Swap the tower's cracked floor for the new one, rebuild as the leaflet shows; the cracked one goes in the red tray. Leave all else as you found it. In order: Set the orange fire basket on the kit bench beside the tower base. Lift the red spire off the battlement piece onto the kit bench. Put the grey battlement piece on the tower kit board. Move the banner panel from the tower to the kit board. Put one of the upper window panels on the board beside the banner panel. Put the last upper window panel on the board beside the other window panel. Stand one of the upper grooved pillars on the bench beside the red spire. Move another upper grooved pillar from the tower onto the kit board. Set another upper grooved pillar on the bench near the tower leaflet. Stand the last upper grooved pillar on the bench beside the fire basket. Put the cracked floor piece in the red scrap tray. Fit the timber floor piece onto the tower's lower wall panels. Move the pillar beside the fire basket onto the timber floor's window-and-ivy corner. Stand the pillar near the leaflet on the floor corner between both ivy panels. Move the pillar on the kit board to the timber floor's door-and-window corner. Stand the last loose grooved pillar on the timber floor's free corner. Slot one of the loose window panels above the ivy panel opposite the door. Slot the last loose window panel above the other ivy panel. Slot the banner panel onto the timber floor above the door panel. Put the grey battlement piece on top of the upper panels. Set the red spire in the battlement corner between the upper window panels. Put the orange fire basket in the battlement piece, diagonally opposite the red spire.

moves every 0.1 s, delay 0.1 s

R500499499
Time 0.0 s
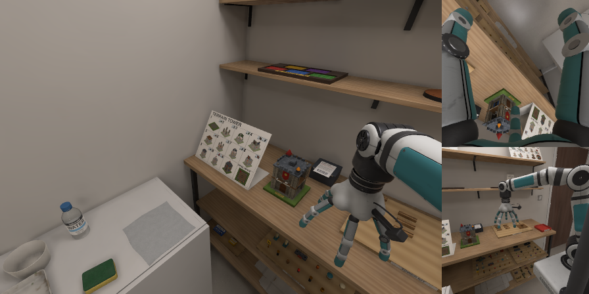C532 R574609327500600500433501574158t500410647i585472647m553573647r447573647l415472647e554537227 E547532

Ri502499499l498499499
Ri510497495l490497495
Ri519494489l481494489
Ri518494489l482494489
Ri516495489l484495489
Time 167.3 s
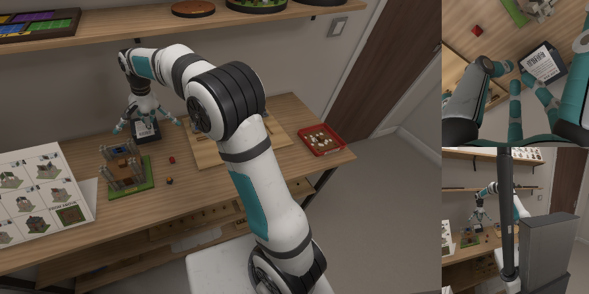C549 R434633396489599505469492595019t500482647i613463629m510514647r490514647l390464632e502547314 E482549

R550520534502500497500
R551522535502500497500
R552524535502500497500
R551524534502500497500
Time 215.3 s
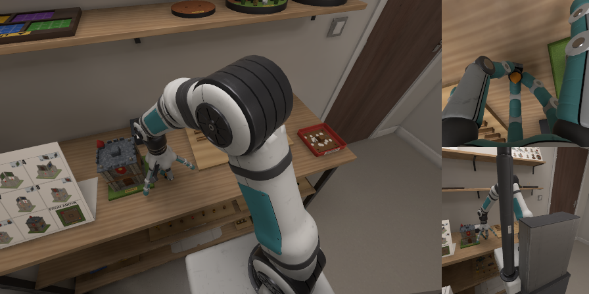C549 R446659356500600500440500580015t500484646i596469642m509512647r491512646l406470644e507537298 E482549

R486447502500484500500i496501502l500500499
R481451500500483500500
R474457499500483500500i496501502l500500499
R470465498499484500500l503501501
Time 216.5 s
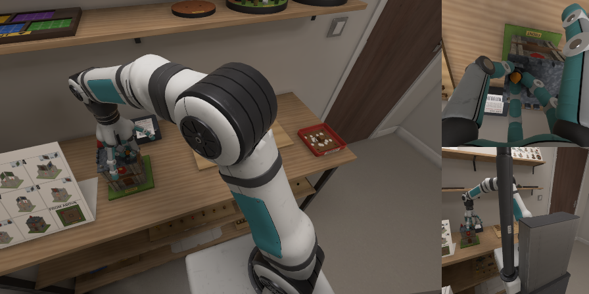C549 R421630355500600499410501543015t500484646i590471645m509512647r491512646l410471644e501540297 E482549

hold
R500500500499497500500
R500502500498495499500
R500504500
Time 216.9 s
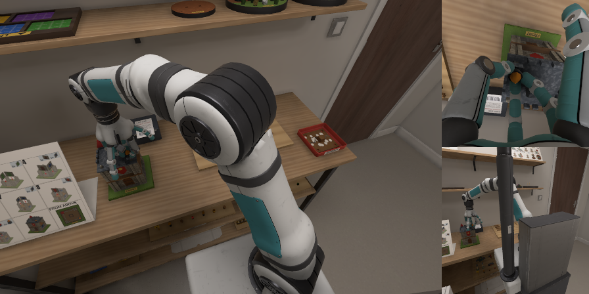C549 R421630355501600498408502539015t500484646i590471645m509512647r491512646l410471644e500540298 E482549

R501505499
R502504499
R502504499
R502505500
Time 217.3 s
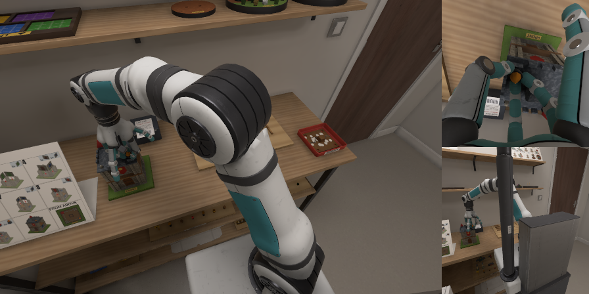C549 R421632355501600498408502539015t500484646i590471645m509512647r491512646l410471644e499541298 E482549

R501503499
R501500499
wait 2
Rt500505497m498496498r502497498
Rt500501500m500499500r500499500
R501498500t500499500m500501500r500501500
Rm500501500r500501500
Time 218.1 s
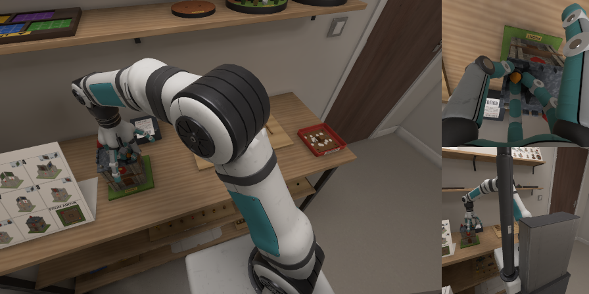C549 R421633355501600498408502539016t500483647i590471645m509513647r491512646l410471644e499541298 E482549

Rt500499499m501501499r499501499
hold
Rt500496500m503503500r497503500
Rt500493500i511497494m505506500r496506500l490497494
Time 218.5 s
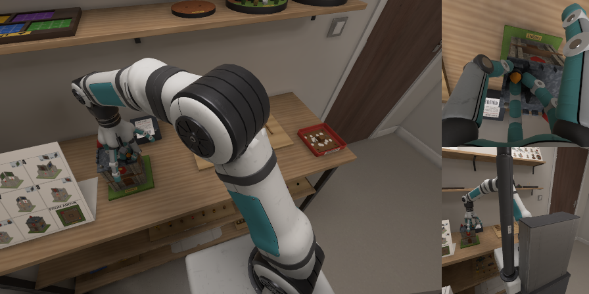C549 R421633355501600498408502539019t500481646i590471645m510514646r490513646l410471644e499541298 E482549

R502495499i515495491r496506501l484495490
R502490499t500497500i518494488l486495491
R501489499i512496491l490496493
R501491499i509497492l493497495
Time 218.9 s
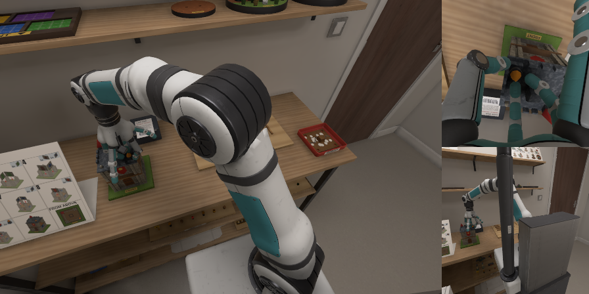C549 R421630355501600498408502539032t500475646i606465635m514520646r486519646l395466635e499540298 E482549

R500492498i506498495l494498496
R498492496l495499496
R495492492l497499497
R494492487500499500500
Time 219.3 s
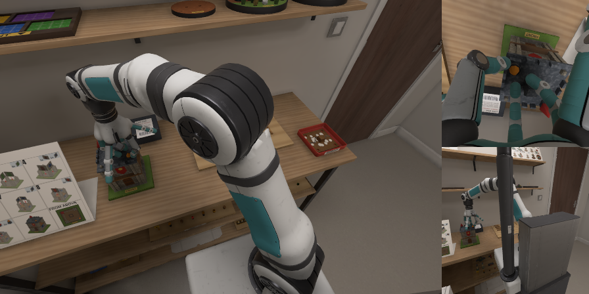C549 R420628354501600498408502539033t500475646i613463629m514520646r486519646l389464631e499540297 E482549

R494492478l496499496
R496492469l496499496
R498493462
R500494460500501500500
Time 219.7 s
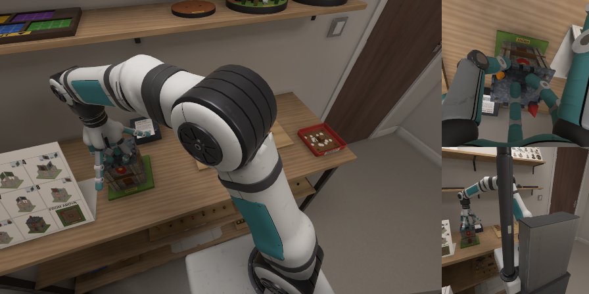C549 R417625341501600498407502538033t500475646i613463629m514520646r486519646l390464632e502538292 E482549

R501495466
R501496475
R501498487
R501499495
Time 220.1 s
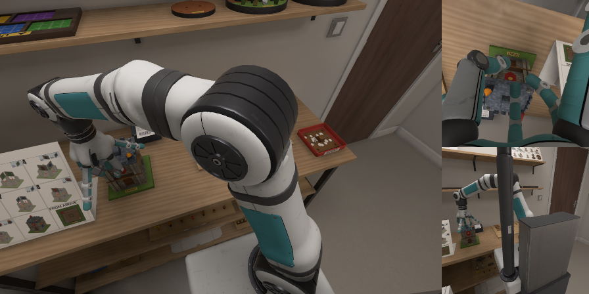C549 R417623331501600498408502539033t500475646i613463629m515520646r486519646l391465632e504536287 E482549

hold
hold
hold
hold
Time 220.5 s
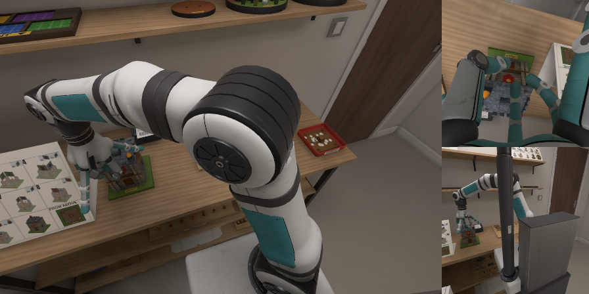C549 R417623330501600498408502539033t500475646i613463629m515520646r486519646l391465632e504536287 E482549

hold
hold
hold
hold
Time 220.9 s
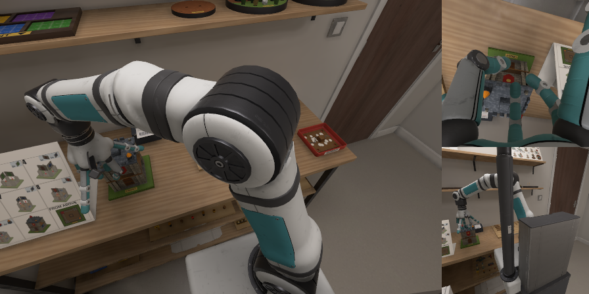C549 R417624331502600498408502539033t500475646i613463629m515520646r486519646l391465632e504536287 E482549

done
